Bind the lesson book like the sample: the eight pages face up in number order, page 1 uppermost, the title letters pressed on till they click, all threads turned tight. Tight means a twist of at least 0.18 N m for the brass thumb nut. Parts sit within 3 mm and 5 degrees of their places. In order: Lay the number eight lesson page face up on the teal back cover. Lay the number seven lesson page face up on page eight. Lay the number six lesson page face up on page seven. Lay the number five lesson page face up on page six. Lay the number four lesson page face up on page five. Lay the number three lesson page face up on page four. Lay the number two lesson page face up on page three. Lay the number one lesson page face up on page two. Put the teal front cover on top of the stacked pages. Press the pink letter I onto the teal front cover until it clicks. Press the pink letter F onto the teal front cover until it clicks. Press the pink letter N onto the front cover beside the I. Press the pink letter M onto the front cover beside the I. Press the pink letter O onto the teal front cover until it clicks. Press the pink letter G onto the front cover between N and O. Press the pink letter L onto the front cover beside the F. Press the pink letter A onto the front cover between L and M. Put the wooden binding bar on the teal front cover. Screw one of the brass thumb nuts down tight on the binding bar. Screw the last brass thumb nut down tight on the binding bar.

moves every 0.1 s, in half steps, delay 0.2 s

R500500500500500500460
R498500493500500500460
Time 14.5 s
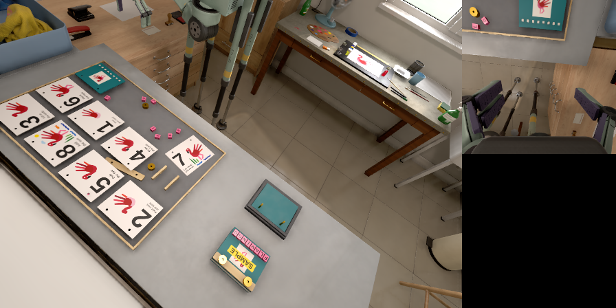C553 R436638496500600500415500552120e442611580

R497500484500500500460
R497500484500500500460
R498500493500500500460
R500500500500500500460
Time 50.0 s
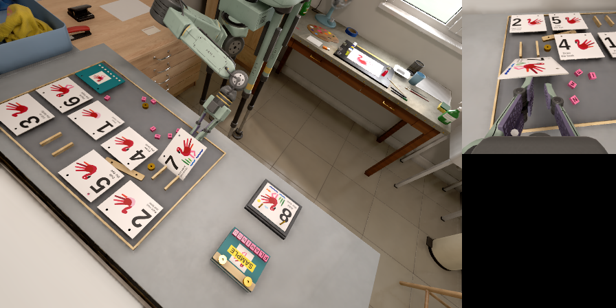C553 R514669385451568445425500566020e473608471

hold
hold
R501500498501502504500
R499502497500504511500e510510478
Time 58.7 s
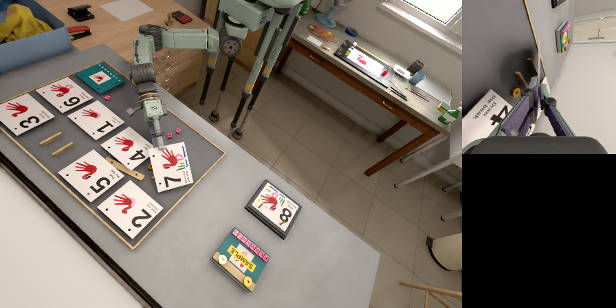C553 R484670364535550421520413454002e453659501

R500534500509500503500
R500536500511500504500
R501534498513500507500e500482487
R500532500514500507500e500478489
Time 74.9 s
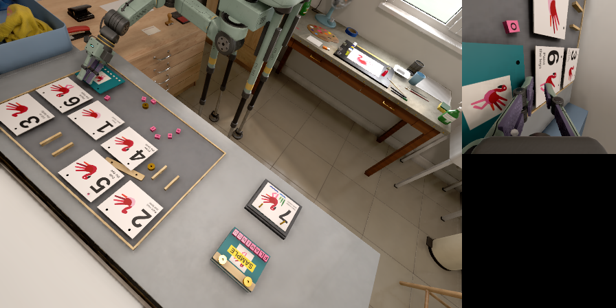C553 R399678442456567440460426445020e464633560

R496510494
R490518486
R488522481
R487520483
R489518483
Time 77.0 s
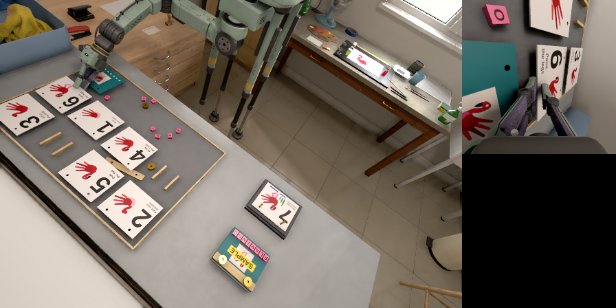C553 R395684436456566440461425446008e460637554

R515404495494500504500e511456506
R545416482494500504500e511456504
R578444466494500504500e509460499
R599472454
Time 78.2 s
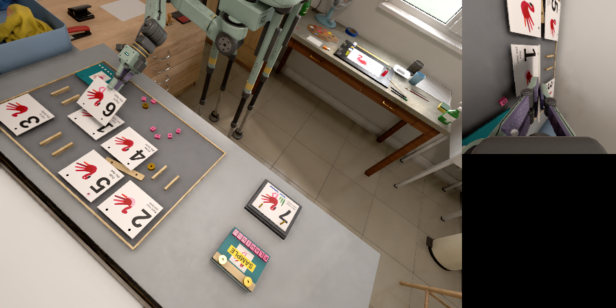C553 R442660414451557435466418454002e459622544

R608498453497498503500e486488414
R606498453497498503500e490482407
R608500453496500501500e496480397
R608500453497500501500e504480387
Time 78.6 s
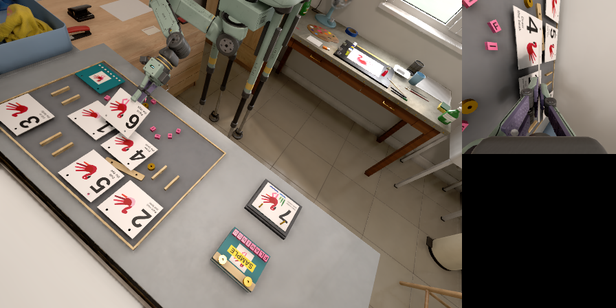C553 R462660406450555433468417455002e456619527

R608498453497500501500e505500379
R608498453497500503500e507520371
R608498453
R605500454497500503500
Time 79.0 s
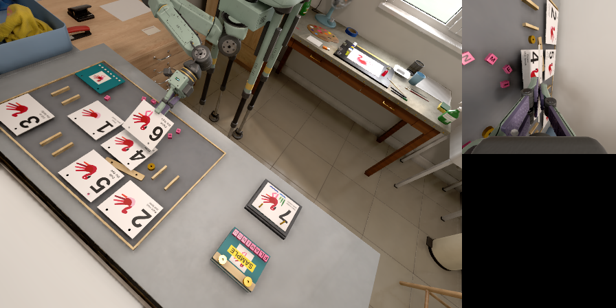C553 R484660396449553432469415458002e456619502

R608498453
R606498453497500503500e558486383
R608498453e568490386
R610498454495498502500e576494393
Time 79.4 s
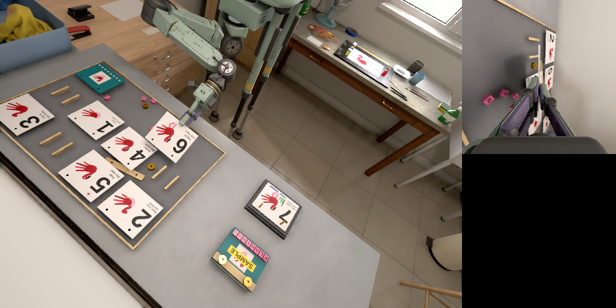C553 R506659386448551431470414459002e466618475

R610498454e582498400
R608498453495500502500e586500407
R607498455e591502416
R610498454497498501500e600492427
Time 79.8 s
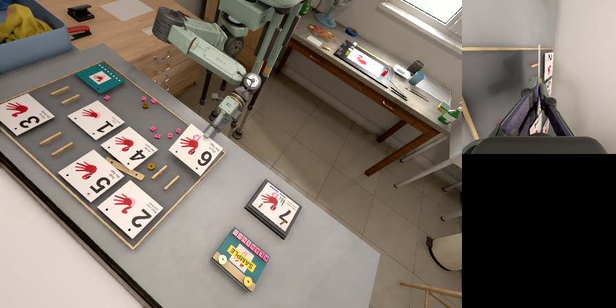C553 R529659375447548430472412461002e482617454

R607498455497498503500e600490438
R607496455e603500443
R605498454496500501500e603512447
R605498454496498501500e603514456
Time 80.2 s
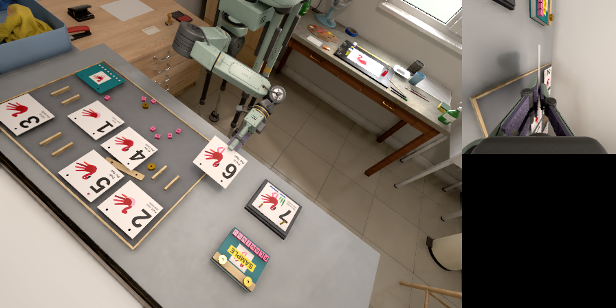C553 R551659366446545429473411463002e504616439

R608500453495498502500e610518460
R608502453494498504500e613520468
R608506453492498506500e615524475
R605512454486498510500e619530483
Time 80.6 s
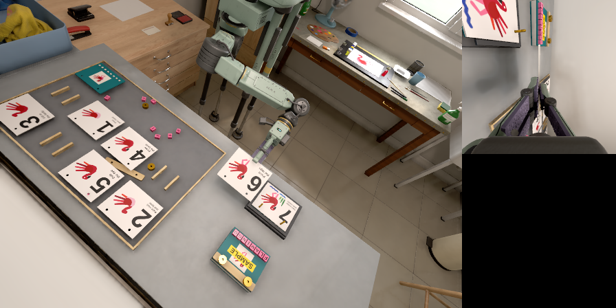C553 R574658356445543428474410466002e526620430

R601520453480498514500e620540490
R594532457474498519500e622552497
R584542460472498520500e617558505
R558550474478496515500e583560504
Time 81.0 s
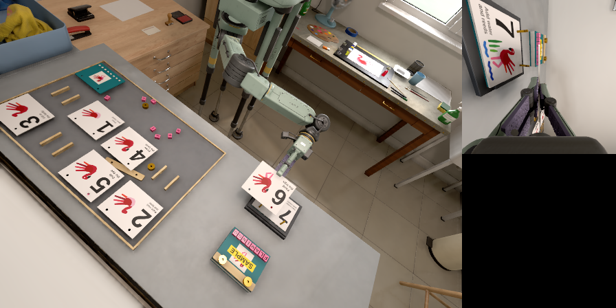C553 R597662345441527424484404478002e552628427

R528548487488496509500e542546502
R506532494497498503500e513524500
R501514496
R498502499500500500500
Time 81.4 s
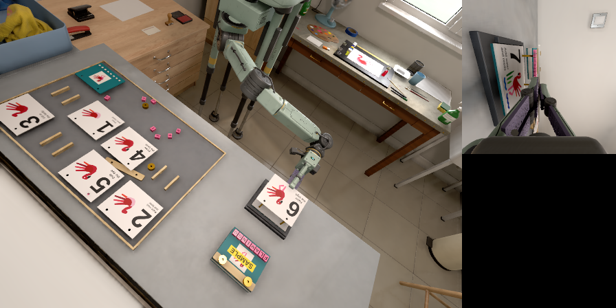C553 R606671341441515421491401488002e564637428

hold
hold
hold
R500506500
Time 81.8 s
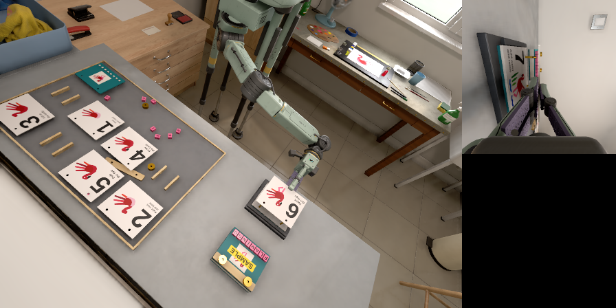C553 R606671341441514421492401488002e564638428

R500514500
R500518500
R500516500
R500520500
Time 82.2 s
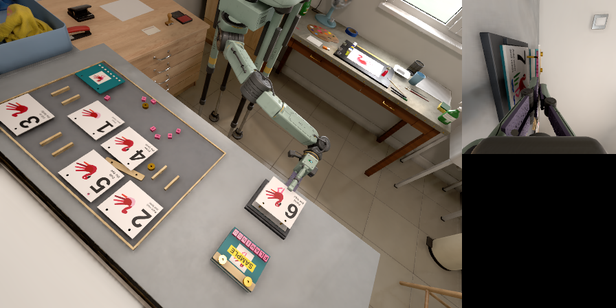C553 R606674341440514421492401488002e564639428

R500526500
R500530500
R500528500
R500518500
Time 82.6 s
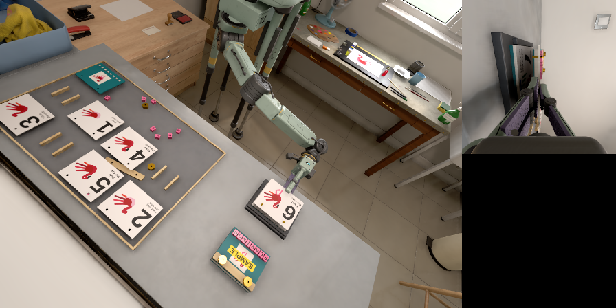C553 R606679341440514421492401488002e565642428

hold
hold
R500500500500500500510
R500500500500500500507
hold
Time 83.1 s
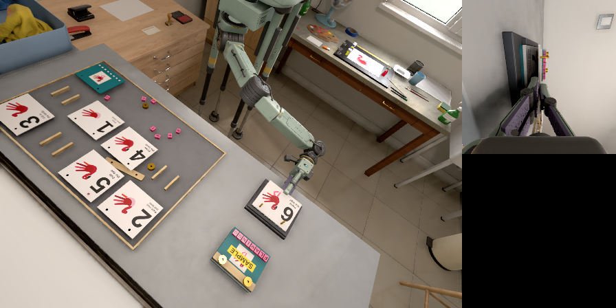C553 R606681341441515421492401488003e565644428

hold
hold
R503500503
R506500508
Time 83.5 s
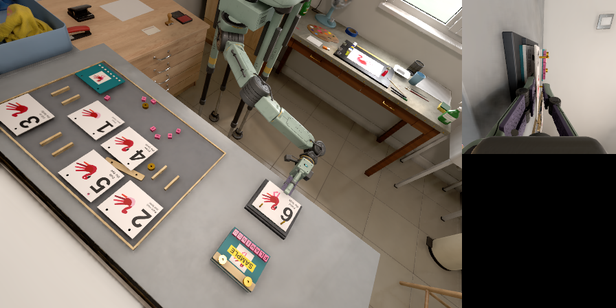C553 R606681341441515421492401488013e565644428

R510500514
R511496517500500500507
R511476517503500497500e499474502
R503452516509502493500
